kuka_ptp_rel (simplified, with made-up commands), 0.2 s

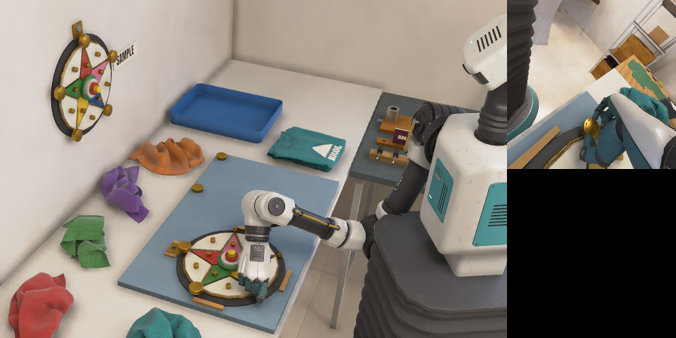R joints 11 -1 107 37 -107 -66, 407 -123 835, 0 0 -100, 16 99 0, 18, tips 17 23 107, 17 67 108, 7 45 63, -10 43 56, -22 42 51. Torso joints 380. Base. Camera 621 958 1938, -14 -82 -55, -99 13 5

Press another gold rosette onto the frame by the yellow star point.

PTP_REL {A1 0.06, A2 0.05, A3 0.32, A4 0.12, A5 -0.30, A6 0.26}
GRIP(2.9)
SET_thumb({thumb_x 0.4, thumb_y -1.4, thumb_z 1.4})
SET_index({index_x 0.0, index_y 1.7, index_z 1.1})
SET_ring({ring_x 0.3, ring_y 1.2, ring_z -0.3})
